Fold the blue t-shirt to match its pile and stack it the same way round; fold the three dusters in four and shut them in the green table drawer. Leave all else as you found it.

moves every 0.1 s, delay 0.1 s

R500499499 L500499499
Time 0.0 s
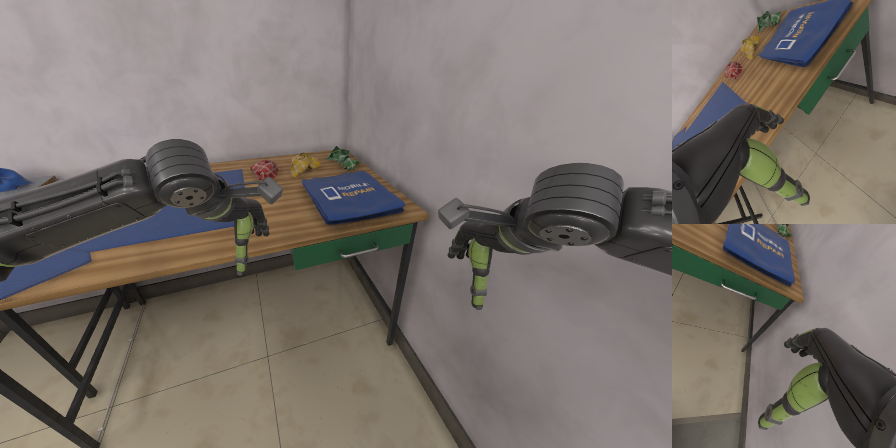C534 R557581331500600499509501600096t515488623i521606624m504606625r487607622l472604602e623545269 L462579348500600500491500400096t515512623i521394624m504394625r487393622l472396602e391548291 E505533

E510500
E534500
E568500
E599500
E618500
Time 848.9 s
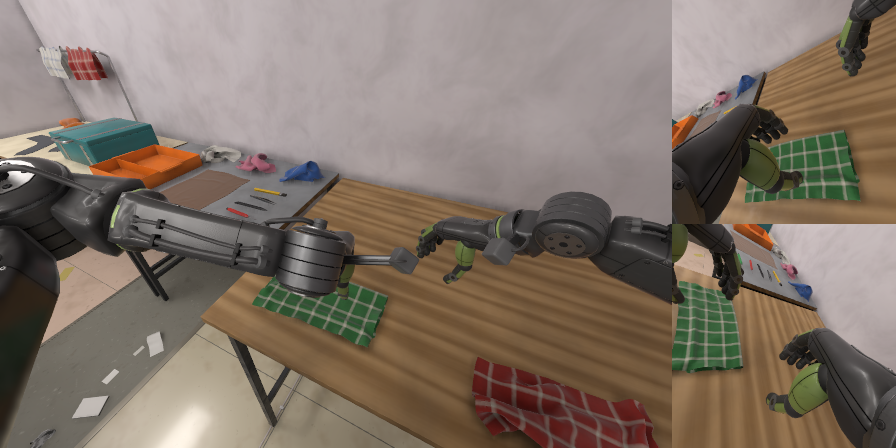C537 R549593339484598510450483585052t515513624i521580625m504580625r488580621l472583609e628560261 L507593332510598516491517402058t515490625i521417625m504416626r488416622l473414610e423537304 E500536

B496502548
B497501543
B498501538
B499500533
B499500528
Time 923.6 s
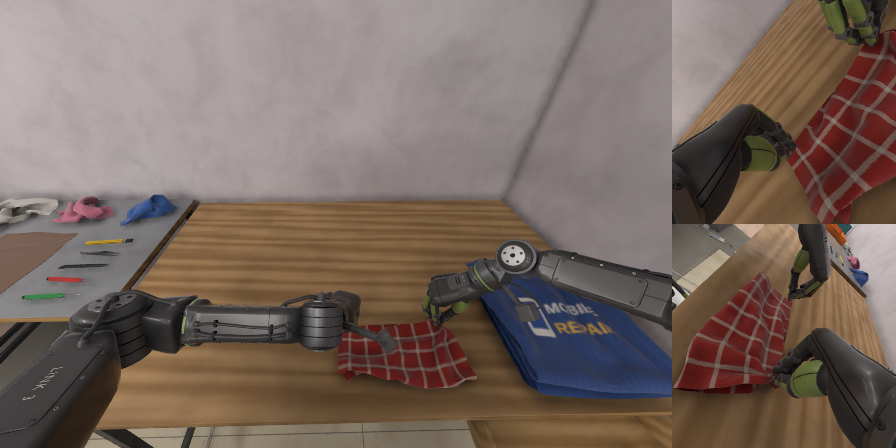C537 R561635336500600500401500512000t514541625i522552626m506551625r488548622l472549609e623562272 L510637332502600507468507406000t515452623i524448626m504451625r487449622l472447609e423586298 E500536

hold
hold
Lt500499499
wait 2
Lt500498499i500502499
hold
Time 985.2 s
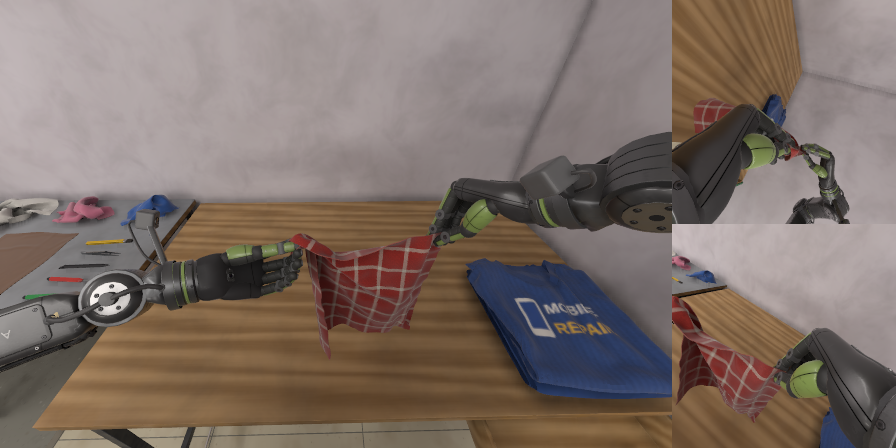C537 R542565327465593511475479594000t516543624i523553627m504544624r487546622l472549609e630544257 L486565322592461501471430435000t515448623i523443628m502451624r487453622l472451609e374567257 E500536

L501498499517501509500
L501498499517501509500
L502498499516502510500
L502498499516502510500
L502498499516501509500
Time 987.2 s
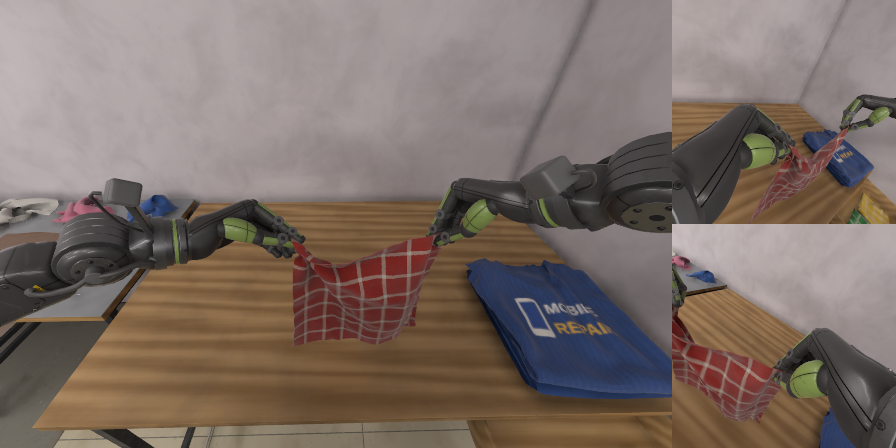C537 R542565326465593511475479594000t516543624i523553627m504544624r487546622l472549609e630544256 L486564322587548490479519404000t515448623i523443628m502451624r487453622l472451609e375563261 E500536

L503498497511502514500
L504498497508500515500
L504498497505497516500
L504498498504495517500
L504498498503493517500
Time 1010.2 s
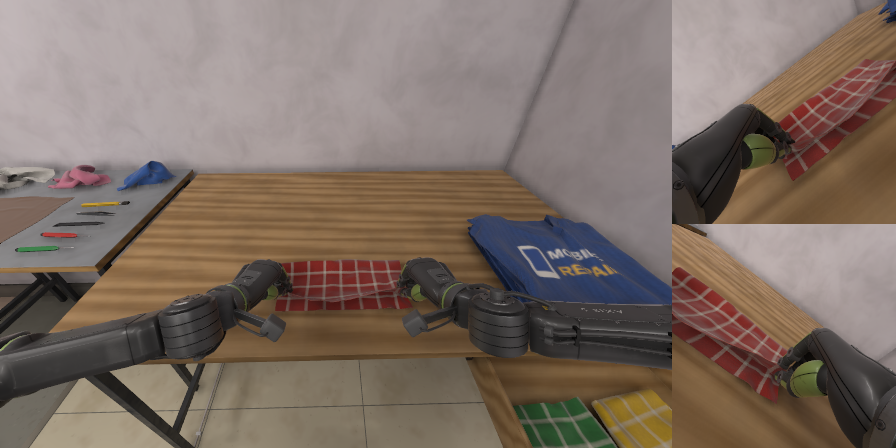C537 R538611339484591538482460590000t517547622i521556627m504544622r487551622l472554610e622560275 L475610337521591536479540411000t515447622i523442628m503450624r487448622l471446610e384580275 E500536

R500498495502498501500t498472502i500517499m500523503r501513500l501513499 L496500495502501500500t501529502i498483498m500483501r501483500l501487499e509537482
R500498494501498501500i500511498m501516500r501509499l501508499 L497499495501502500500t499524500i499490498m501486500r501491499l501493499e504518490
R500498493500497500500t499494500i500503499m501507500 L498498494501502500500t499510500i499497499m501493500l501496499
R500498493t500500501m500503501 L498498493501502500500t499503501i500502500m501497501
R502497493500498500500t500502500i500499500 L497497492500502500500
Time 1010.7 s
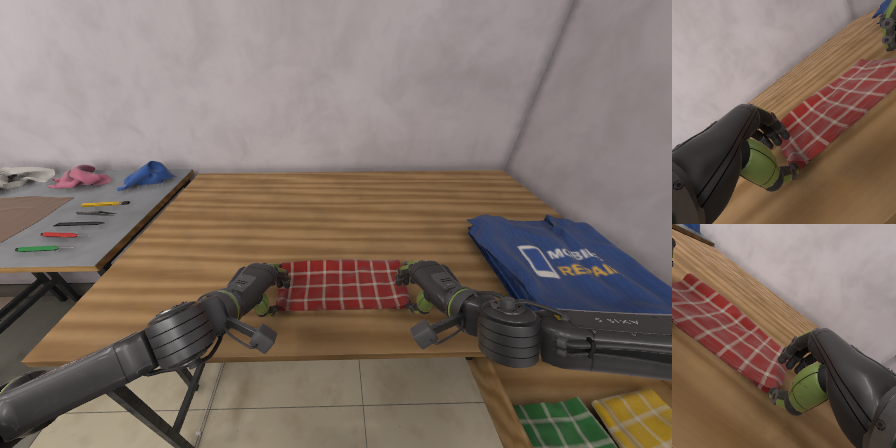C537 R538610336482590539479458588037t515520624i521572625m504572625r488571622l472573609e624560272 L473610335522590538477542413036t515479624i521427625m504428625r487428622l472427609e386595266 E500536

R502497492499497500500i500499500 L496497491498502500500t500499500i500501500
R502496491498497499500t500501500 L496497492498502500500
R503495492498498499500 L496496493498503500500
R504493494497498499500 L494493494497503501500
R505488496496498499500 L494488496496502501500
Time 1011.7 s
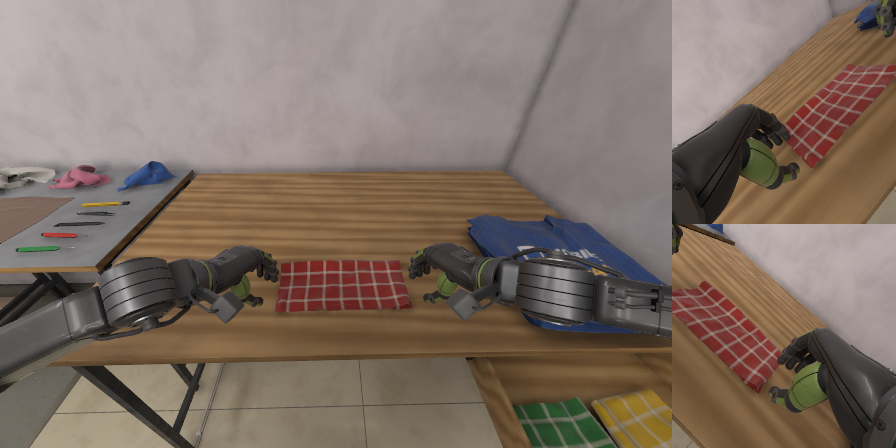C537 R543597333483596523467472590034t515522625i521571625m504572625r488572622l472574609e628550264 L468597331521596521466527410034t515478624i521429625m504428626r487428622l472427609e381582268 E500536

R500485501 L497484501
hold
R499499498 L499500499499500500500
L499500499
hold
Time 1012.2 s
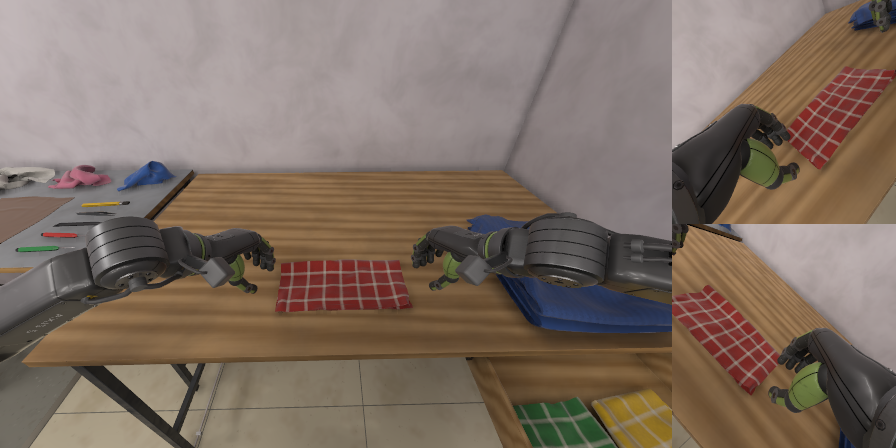C537 R544591333484597517464479591034t515522625i521571625m504572625r488572622l472574609e627545264 L467591332519597514462521410034t515478624i521429625m504428626r487428622l472427609e382578273 E500536

R499498499 L499498499
R499492499e499491501 L499492499e502494502
R499483499e499482501 L499484499e502485502
R499476499e499477501 L499477499e502478502
R499475498e499477501 L499474499e502477503
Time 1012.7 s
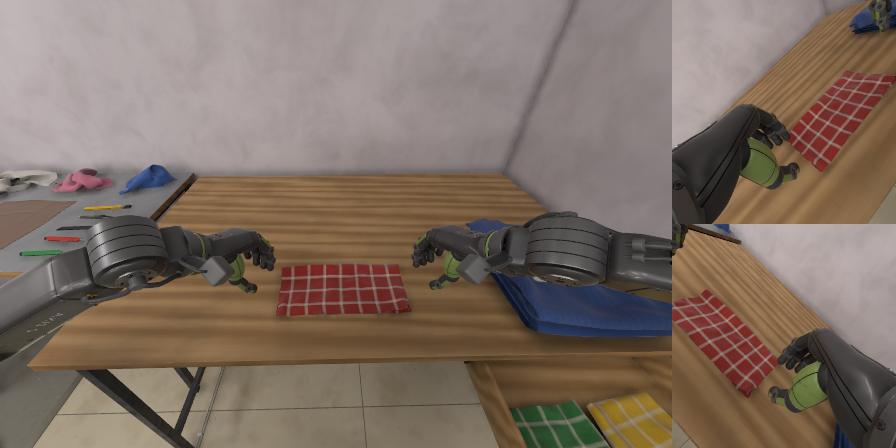C537 R544591333484597517464479591034t515522625i521571625m504572625r488572622l472574609e627546264 L467591331519597514462521410034t515478624i521429625m504428626r487428622l472427609e382579273 E500536

R499474499e499476501 L499473499e502477504
R499477499e499478501 L499477499e502479503
R499483499e500481502 L499484499e501482500
R499492499 L499493499e500489500
Le502499502
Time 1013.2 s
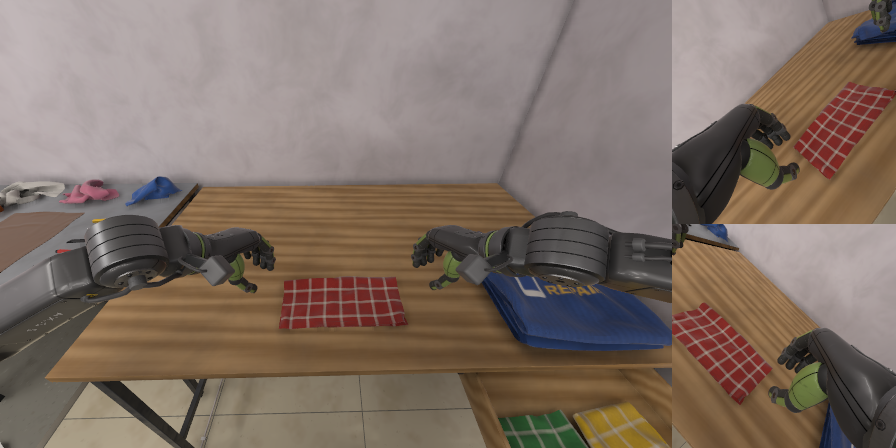C537 R544591333484597517464479591034t515522625i521571625m504572625r488572622l472574609e627546264 L467591331519597514462521410034t515478624i521429625m504428626r487428622l472427609e382579273 E500536

hold
hold
hold
hold
L500499498
L501500497499500498500
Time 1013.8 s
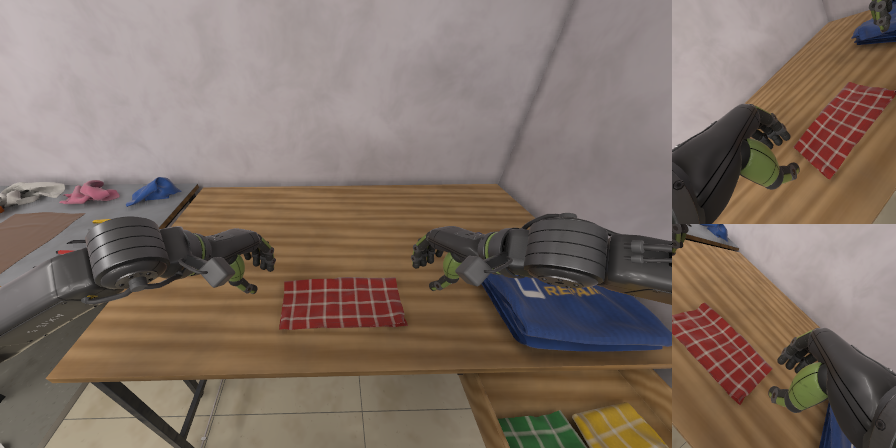C537 R544591333484597517464479591034t515522625i521571625m504572625r488572622l472574609e627545264 L467591331519597514462521410034t515478624i521429625m504428626r487428622l472427609e382578273 E500536

L503500496497500496500
L505501495495500494500e501499502
L508500492494501492500e502499502
L510500490492500489500e502500501
L513499489490500487500e501501501
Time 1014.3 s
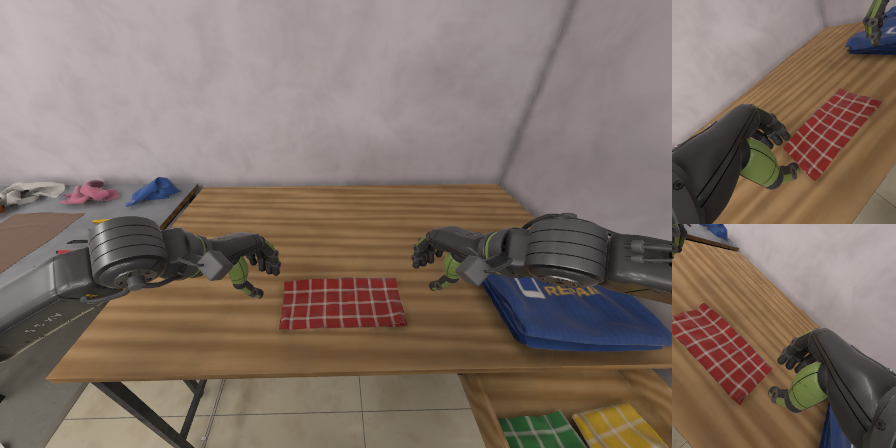C537 R544591333484597517464479591034t515522625i521571625m504572625r488572622l472574609e627545264 L471591328529595506464517408034t515478624i521429625m504428626r487428622l472427609e382578272 E500536

L514498488487500485500e501501501
L515496486485499483500e502502501
L516493485483498481500e500501500
L517489485481498480500e499500500
L517486485479497478500e500500500
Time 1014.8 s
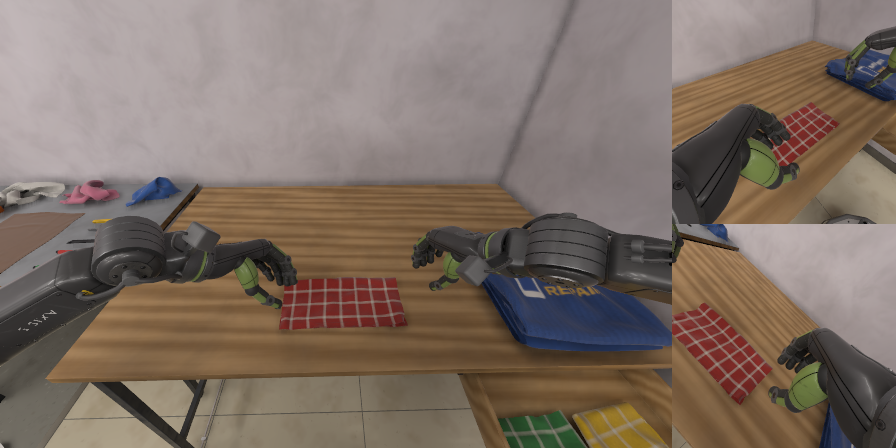C537 R544591333484597517464479591034t515522625i521571625m504572625r488572622l472574609e627545264 L481588321557581482468502405034t515478624i521429625m504428626r487428622l472427609e381578271 E500536

L517482486476496476500e500501500
L515478489474494475500e499501499
L512473492472493474500e500501499
L509469496469493472500e500501499
L506466501467492471500e500502499
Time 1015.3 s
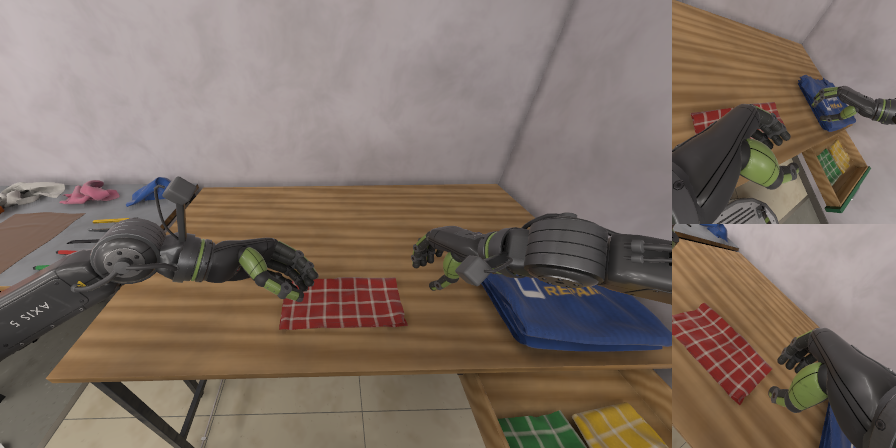C537 R544591333484597517464479591034t515522625i521571625m504572625r488572622l472574609e627545264 L490575315586532461471469409034t515478624i521429625m504428626r487428622l472427609e380577269 E500536

L501464508465491470500e500501499
L495464515462490470500e499501498
L489465522460489469500e499501498
L483468529459488468500e499501498
L477473535457488468500e499501498
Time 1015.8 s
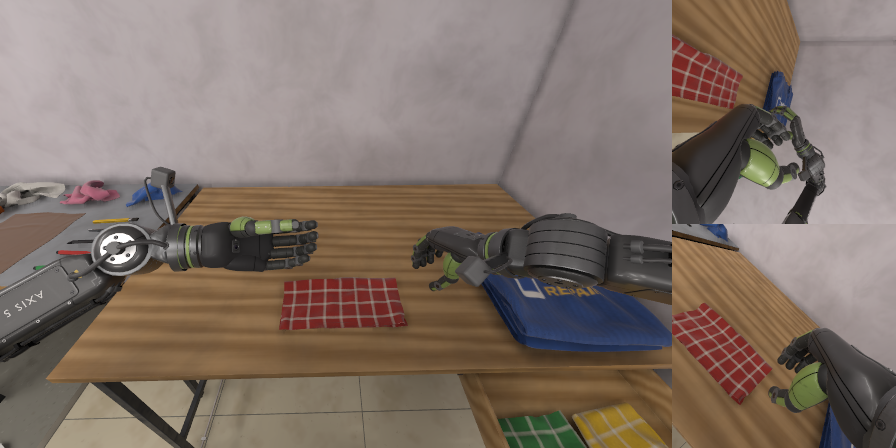C537 R544592333484597516464479591034t515522625i521571625m504572625r488572622l472574609e627545264 L489553324589458483457434439034t515478624i521429625m504428626r487428622l472427609e379577267 E500536

L470480541456488467500e499501498
L464489545455487466500e499500498
L460500547454486466500
L457510547453486466500
L454520544453486465500
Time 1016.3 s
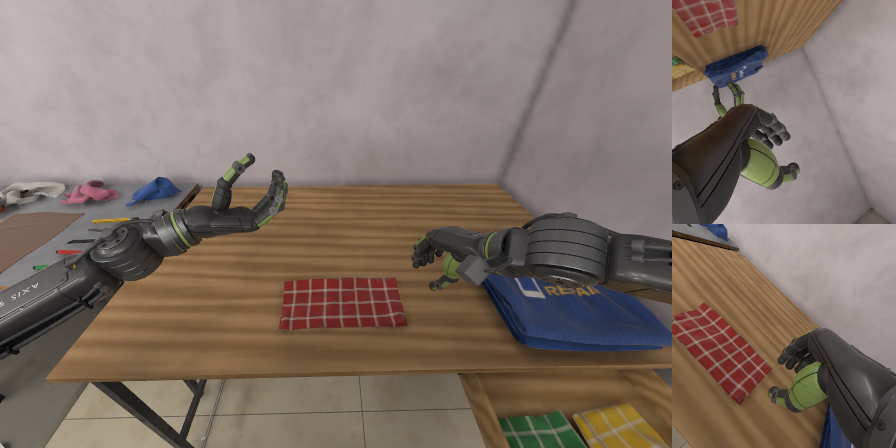C537 R544591333484597517464479591034t515522625i521571625m504572625r488572622l472574609e627545264 L470546351546429553424438483034t515478624i521429625m504428626r487428622l472427609e377577265 E500536

L453531540454485465500
L453541534454484465500
L455548525454483465500e499499498
L459554516455482466500
L464558507457482467500
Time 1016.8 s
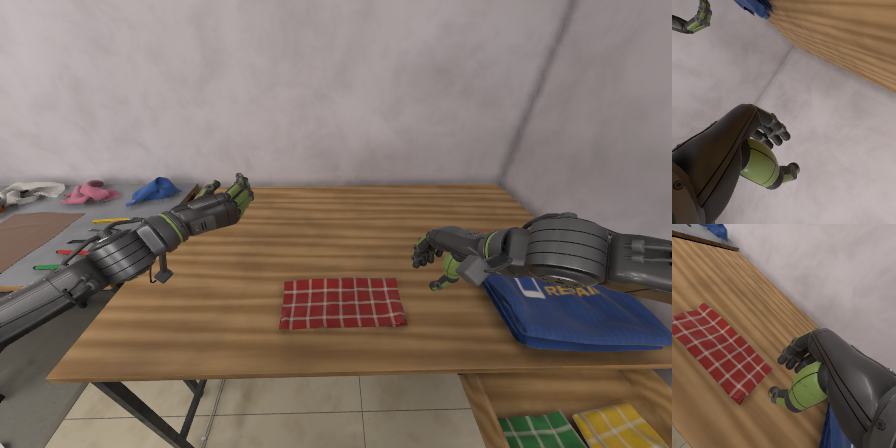C537 R544591333484597517464479591034t515522625i521571625m504572625r488572622l472574609e627545263 L444569371492489599401488491034t515478624i521429625m504428626r487428622l472427609e376576262 E500536

L468556499459482468500
L472550493462482471500
L476539489466484476500
L481528486469486481500
L484516486473489484500
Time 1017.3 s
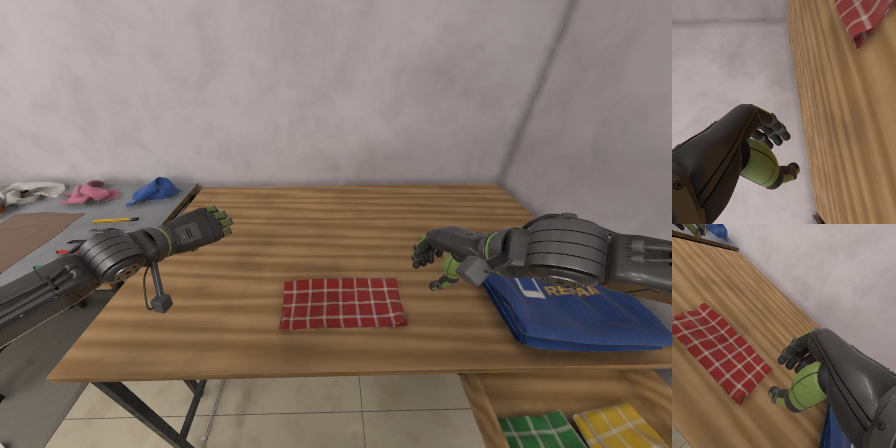C537 R544591333484597517464479591034t515522625i521571625m504572625r488572622l472574609e627545263 L428598369477564574413520455034t515478624i521429625m504428626r487428622l472427609e375574260 E500536

L488508485477492486500
L491501485480494488500
L494496484482496489500
L497493483483498489500
L499491483484499489500e500493503
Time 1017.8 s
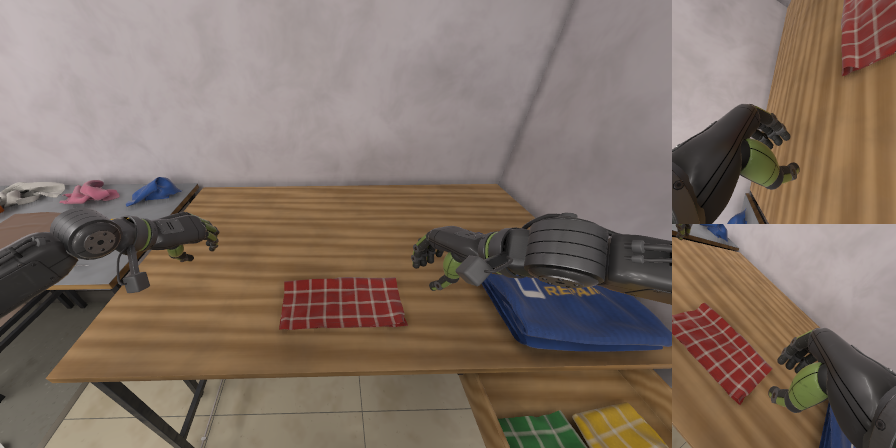C537 R544591333484597517464479591034t515522625i521571625m504572625r488572622l472574609e627545263 L424602360488591540424517438034t515478624i521429625m504428626r487428622l472427609e374570260 E500536

L501489483486500490500e500492503
L502488483487502490500e500491503
L503487483488503490500
L503486484490502491500
L503487486492502492500
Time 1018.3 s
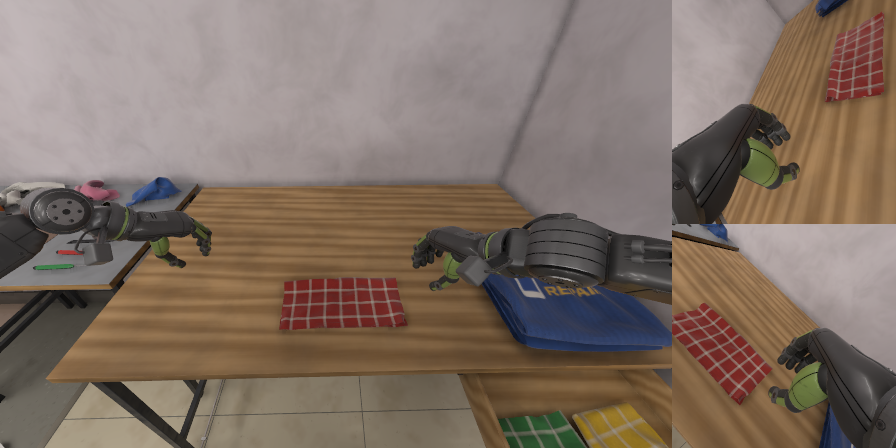C537 R544592333484597517464479591034t515522625i521571625m504572625r488572622l472574609e628545263 L426596350507599516425515436034t515478624i521429625m504428626r487428622l472427609e373566260 E500536

L503487487493503493500
L502488489494503494500e501496504
L502490490495502495500e501495504
L501491492496502495500e501497503
L501493493497502496500
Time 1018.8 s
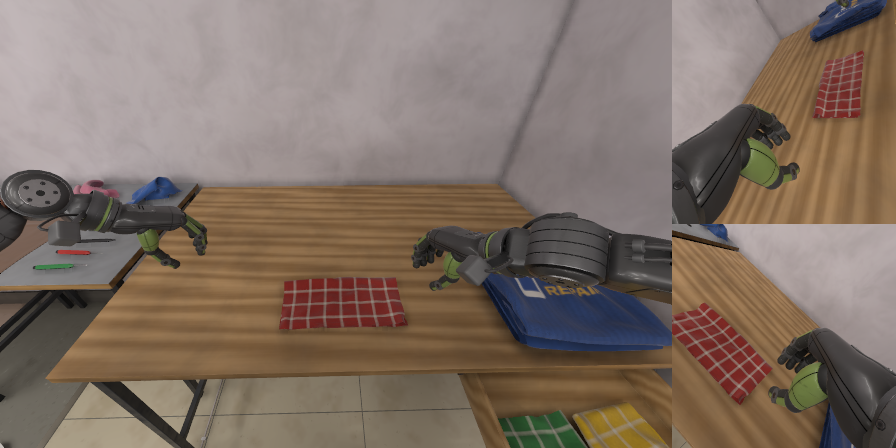C537 R544591333484597517464479591034t515522625i521571625m504572625r488572622l472574609e628545263 L428589344518598504424517437034t515478624i521429625m504428626r487428622l472427609e373564259 E500536

L500496496
L500499497499500499500
hold
hold
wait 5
R491500499499504500500t500489500i500511500m500511500r500511500l501508500
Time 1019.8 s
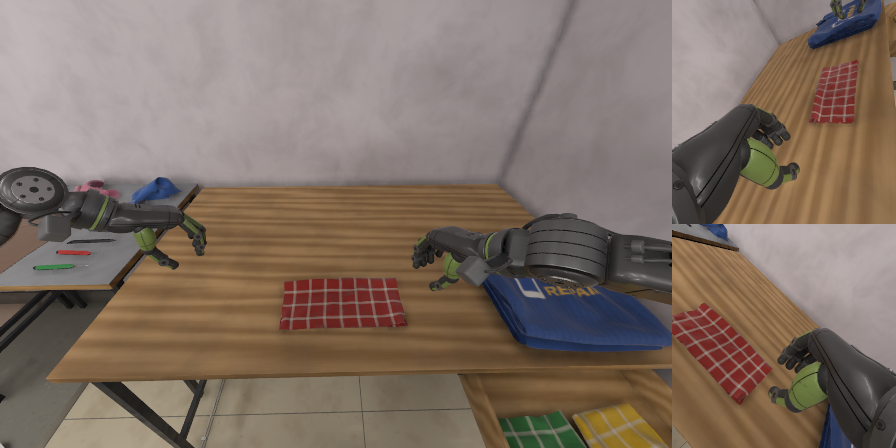C537 R544592333484597517464479591034t515522625i521571625m504572625r488572622l472574609e628545263 L429588342521598501424517438034t515478624i521429625m504428626r487428622l472427609e373563259 E500536

R483502499498508499500
R473505499497511498500l500507500
R466506499497515499500l499505500
R463507499496517499500e459486548
R463507500496517499500l500502500e453486546
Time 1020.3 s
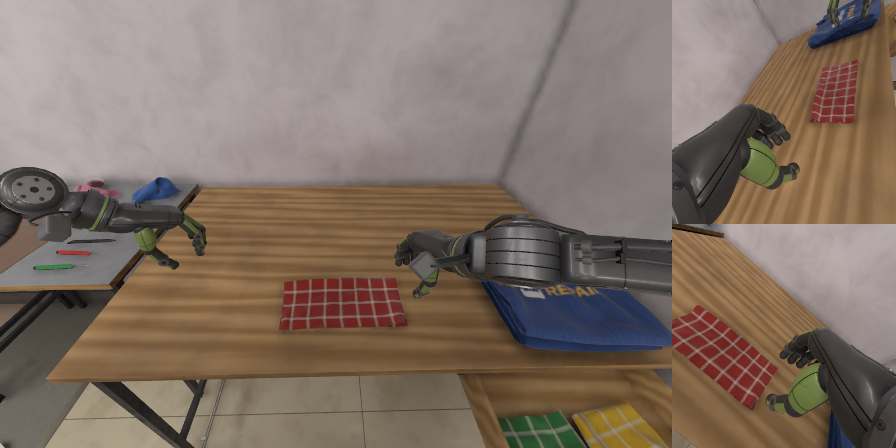C537 R534594333488598515480483596056t515512625i521582625m504583626r488582622l473583609e618541277 L429588342521598501424517438034t515478624i521429625m504428626r487428622l472427609e373563259 E500536

R463506500496517499500e450489542
R463506499496517499500e447493537
R463507499496516499500e445497532
R463507500496516499500e445499527
R464506500496517499500
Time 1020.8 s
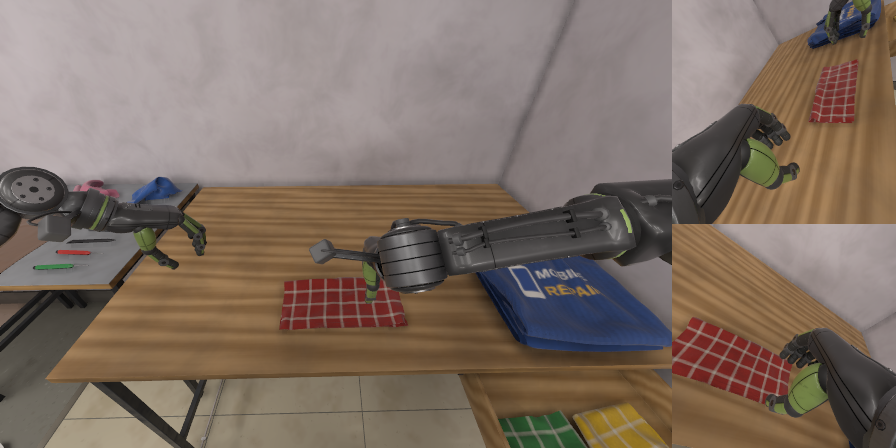C537 R515598333494599510510491599056t515511625i521582625m504583626r488582622l473585609e591536299 L429588342521598501424517438034t515478624i521429625m504428626r487428622l472427609e373563259 E500536

R464507500496517498500
R463507500497516498500
R463507500497516499500
R463507500496517499500
R465507499496516499500
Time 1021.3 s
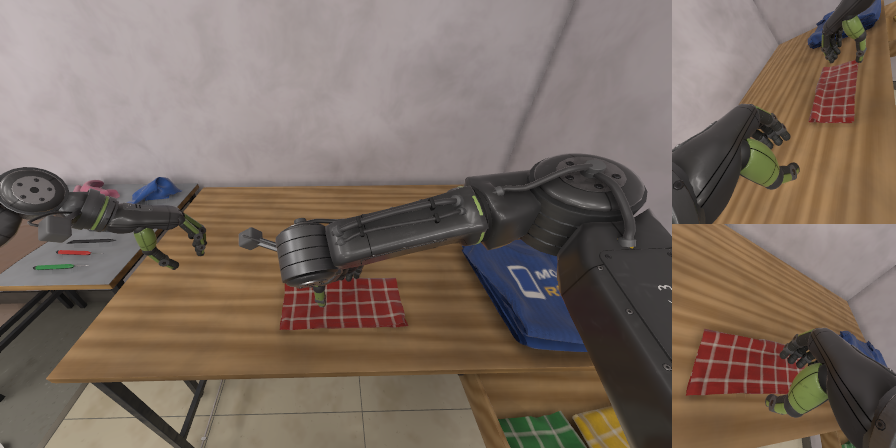C537 R496602333499600505540496592056t515511625i521582625m504583626r488582622l473585609e562538307 L429588342521598501424517438034t515478624i521429625m504428626r487428622l472427609e373563259 E500536

R471505499497513499500
R479504499498509500500e474516500
R489502499499505500500e489515501
Re498508501
R500499500501500500500
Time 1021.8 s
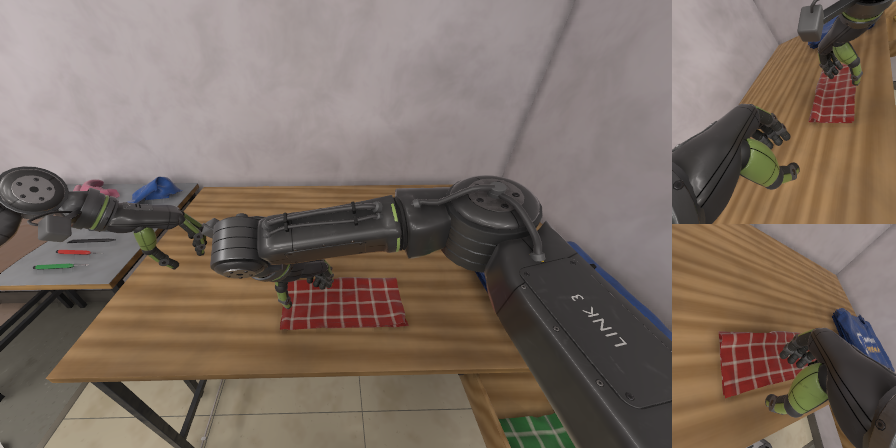C537 R483604333500600499559501581056t515511625i521582625m504583626r488582622l473585609e544545308 L429588342521598501424517438034t515478624i521429625m504428626r487428622l472427609e373563259 E500536

hold
hold
B500504494
B500510483
B501517471
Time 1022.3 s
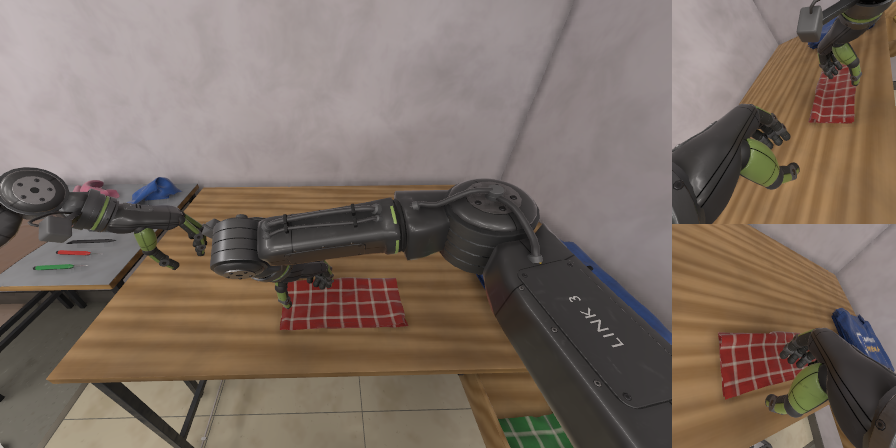C537 R483605333500600500559500581056t515511625i521582625m504583626r488582622l473585609e544545308 L429588342521598501424517438034t515478624i521429625m504428626r487428622l472427609e373563259 E500536

B501524460
B501530450
B502535441
B502539434
B501543429
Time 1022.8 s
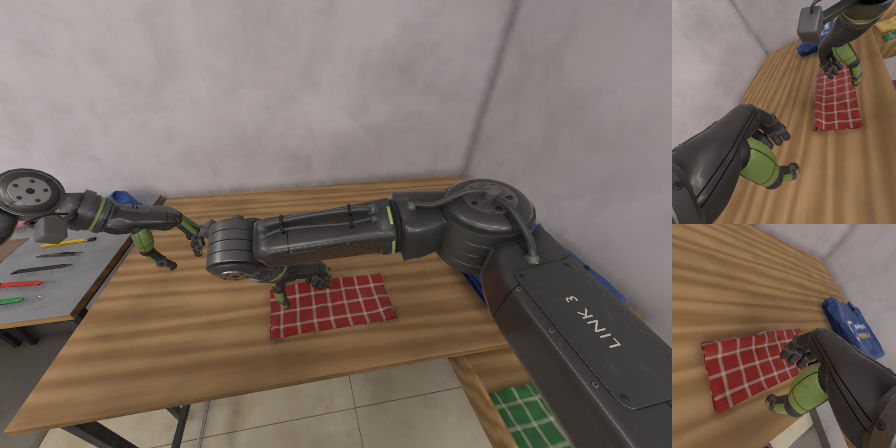C537 R482605332500600500559500581056t515511625i521582625m504583626r488582622l473585609e542545307 L428588341521598501424517438034t515478624i521429625m504428626r487428622l472427609e371563257 E500536

B502545425
B502546423
B502546422
B503545423
R504501503 B504542427
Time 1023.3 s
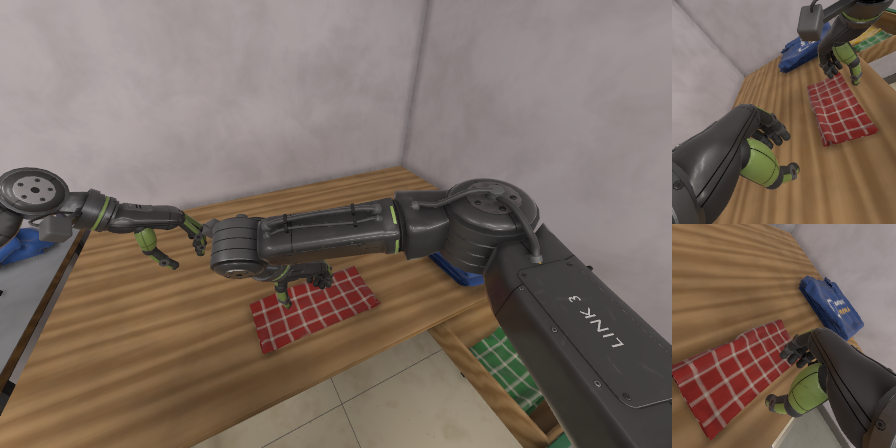C536 R484604334501600500559500581056t515511625i521582625m504583626r488582622l473585609e546545310 L430588343522598502424518438034t515478624i521429625m504428626r487428622l472427609e375564262 E500536

B503539433
B503536441
B503532450
B502525459
B500518469
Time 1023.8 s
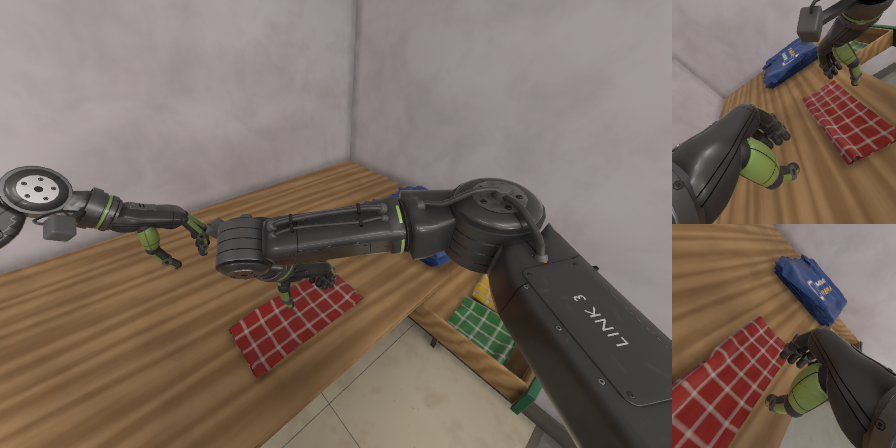C537 R486605332501600499559500581056t515511625i521582625m504583626r488582622l473585609e550545307 L432589342522598501424518438034t515478624i521429625m504428626r487428622l472427609e377563259 E500536

B499510481
hold
hold
hold
L500500499
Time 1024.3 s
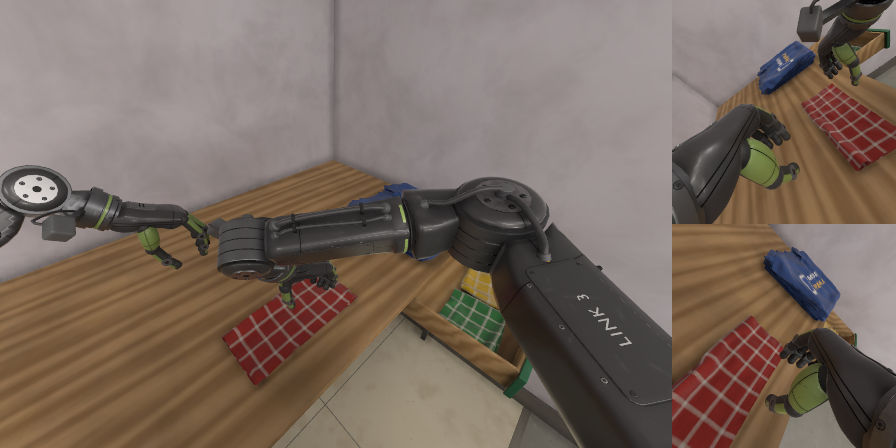C537 R486604332500600500559500581056t515511625i521582625m504583626r488582622l473585609e550545308 L432588341521598501424517438034t515478624i521429625m504428626r487428622l472427609e376563258 E500536

hold
hold
hold
hold
R501507498
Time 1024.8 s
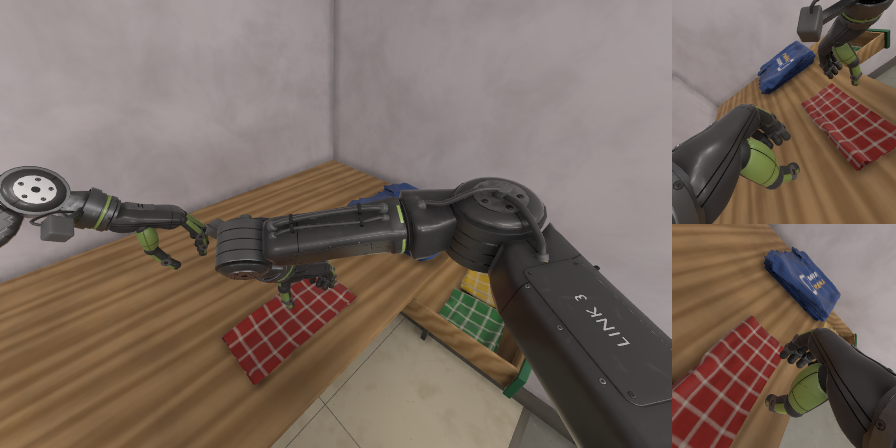C537 R486605332501600500559500581056t515511625i521582625m504583626r488582622l473585609e549545307 L431588341521598501424518438034t515478624i521429625m504428626r487428622l472427609e376563258 E500536

R500515498
R500524498500501500500e489524501
R500530498e489532501
R500534497500502501500e491539500 Le502504504
R500532497e490536498
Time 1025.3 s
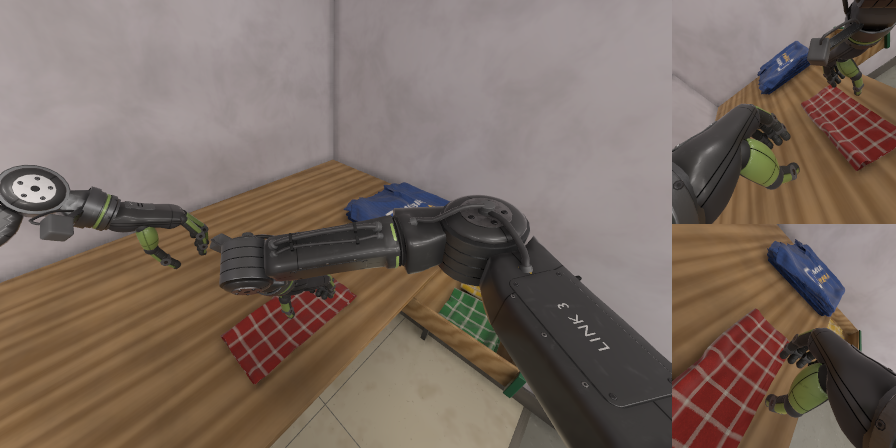C537 R485614332501600499559500580056t515511625i521582625m504583626r488582622l473585609e548553308 L431588341521598501424518438034t515478624i521429625m504428626r487428622l472427609e376563258 E500536

R500526497501501500500e489526497
R500519498501501500500e490519497
R500511498
hold
hold
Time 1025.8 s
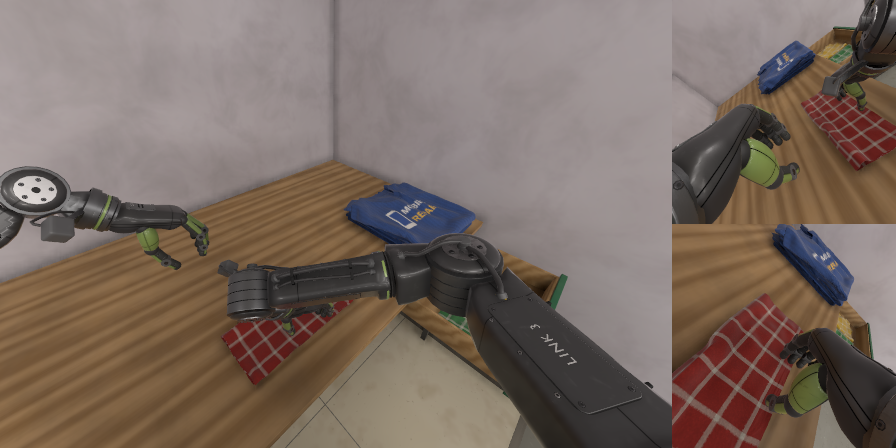C537 R484626331500600500561500579056t515511625i521582625m504583626r488582622l473585609e547566308 L431588341521598501424518438034t515478624i521429625m504428626r487428622l472427609e376564258 E500536

hold
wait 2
R502499498
R504499498
hold
hold
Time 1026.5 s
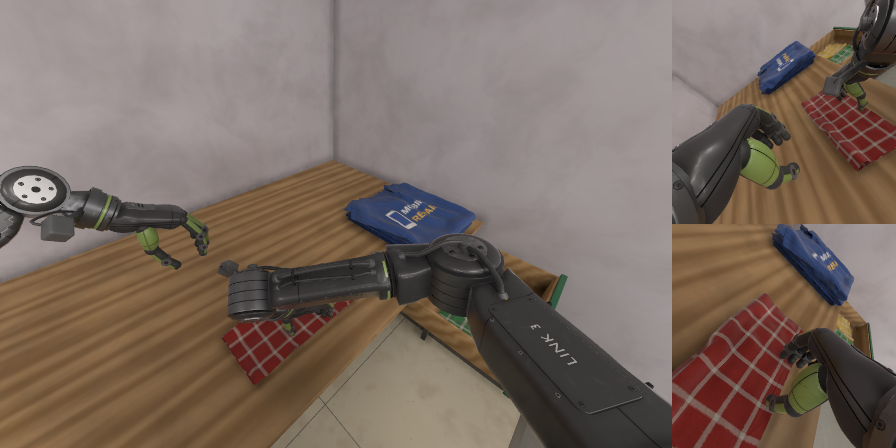C537 R485626331500600500561500579056t515511625i521582625m504583626r488582622l473585609e547566308 L432588341521598501424518438034t515478624i521429625m504428626r487428622l472427609e376564258 E500536

hold
R501502499
R501505498
R501509498
R501511499e493513497
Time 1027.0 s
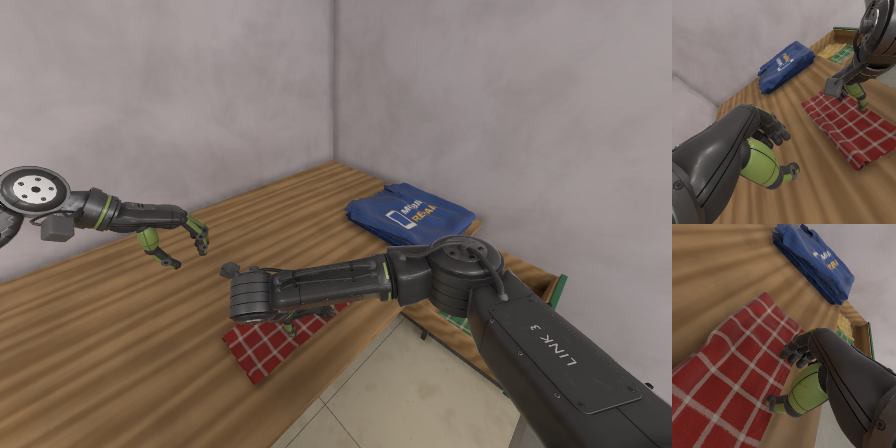C537 R485628331500600500561500579056t515511625i521582625m504583626r488582622l473585609e547566308 L431588341521598501424518438034t515478624i521429625m504428626r487428622l472427609e376564258 E500536

R501507499e494512497
hold
hold
hold
R502502498
R502505499
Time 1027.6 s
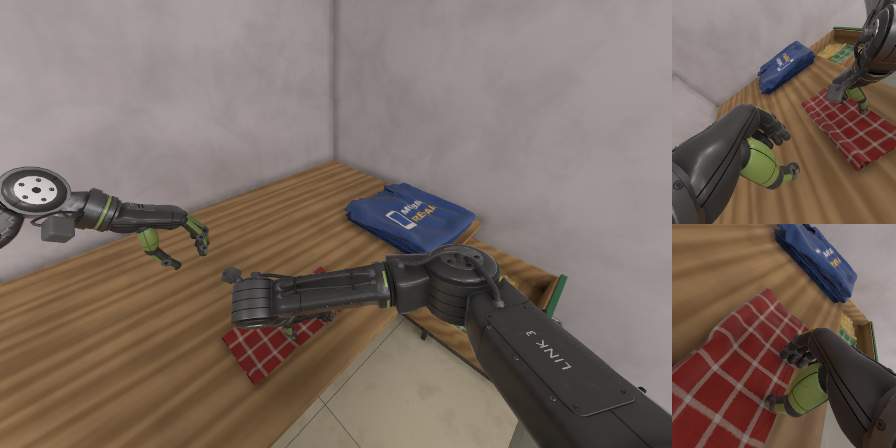C537 R485631331500600500561500579056t515511625i521582625m504583626r488582622l473585609e547570307 L431589341521598501424518438034t515478624i521429625m504428626r487428622l472427609e376564258 E500536

R501506499
R501504499
R501504498
L501500499
hold
hold
